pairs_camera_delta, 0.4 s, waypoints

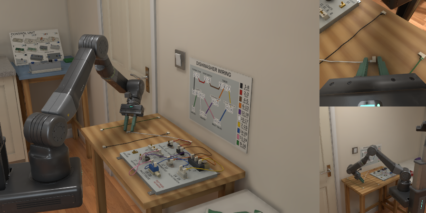R -151 109 1797, -14 93 -33, -97 -7 23, 25. Base. Camera 723, -1 -94 -34

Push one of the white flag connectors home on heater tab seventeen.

position x=+0 y=+0 z=+0 rotation rx=+0.4 ry=+0.0 rz=+0.0 grip=-25 | base forward=+0 left=+0 turn_left=+0.0
